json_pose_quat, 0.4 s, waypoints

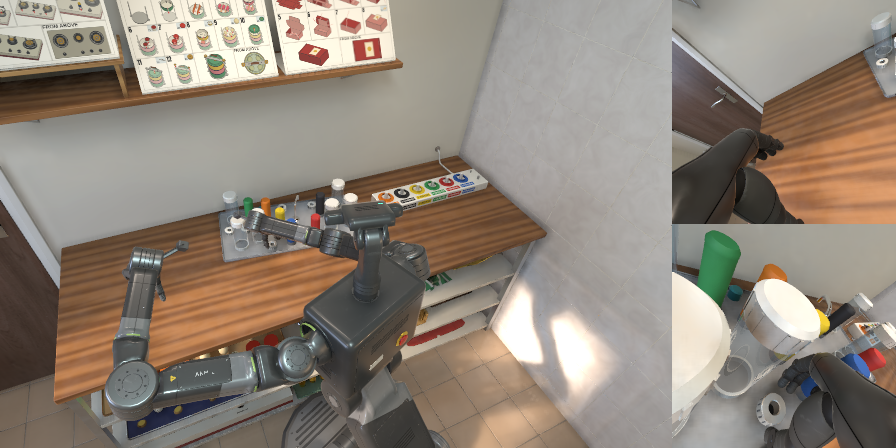R 633 -167 859, 0 0 -100, 29 -96 0, 50, tips 14 15 124, 23 79 125, 6 80 125, -10 40 66, -22 39 59. L 511 341 1108, 0 0 -100, -100 0 0, 96, tips 15 12 123, 21 -106 124, 4 -106 125, -13 -107 122, -28 -104 102. Base. Camera -373 518 2064, 51 -53 -68, -70 -72 4
{"right": {"position": [0.633, -0.167, 0.859], "rotation": [0.000, -0.989, -0.148, 0.001], "gripper": 0.050, "thumb": [0.014, 0.015, 0.124], "index": [0.023, 0.079, 0.125], "middle": [0.006, 0.080, 0.125], "ring": [-0.010, 0.040, 0.066], "little": [-0.022, 0.039, 0.059]}, "left": {"position": [0.511, 0.341, 1.108], "rotation": [0.001, 0.707, -0.707, 0.000], "gripper": 0.096, "thumb": [0.015, 0.012, 0.123], "index": [0.021, -0.106, 0.124], "middle": [0.004, -0.106, 0.125], "ring": [-0.013, -0.107, 0.122], "little": [-0.028, -0.104, 0.102]}, "base": [0.000, 0.000, 0.000]}

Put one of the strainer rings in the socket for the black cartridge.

{"right": {"position": [0.634, -0.166, 0.844], "rotation": [0.000, -0.989, -0.148, 0.000], "thumb": [0.014, 0.014, 0.124], "little": [-0.021, 0.040, 0.060]}}
